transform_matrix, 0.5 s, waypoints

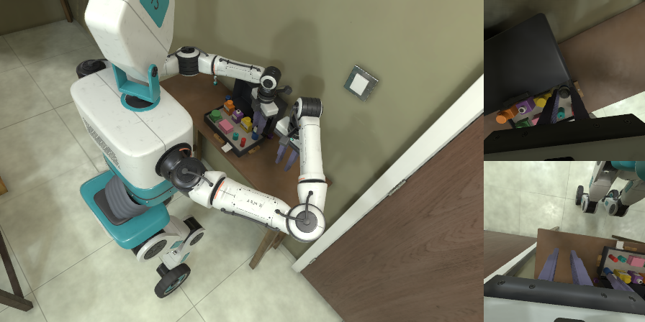R 368 -334 197, 0 0 -100, 4 100 0, 30. L 494 -115 92, 0 0 -100, -33 -94 0, 28. Base. Camera -204 -559 980, 48 33 -81, 71 -69 14
right matrix: -0.999 0.043 0.001 0.368 0.043 0.999 0.000 -0.334 -0.001 0.000 -1.000 0.197; gripper: 0.030
left matrix: 0.945 -0.328 0.004 0.494 -0.328 -0.945 -0.003 -0.115 0.005 0.002 -1.000 0.092; gripper: 0.028
base: 0.000 0.000 0.000

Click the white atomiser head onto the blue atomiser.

right matrix: -0.999 0.043 0.000 0.368 0.043 0.999 0.000 -0.334 0.000 0.000 -1.000 0.197
left matrix: 0.944 -0.329 0.004 0.493 -0.329 -0.944 -0.003 -0.114 0.005 0.001 -1.000 0.078; gripper: 0.000
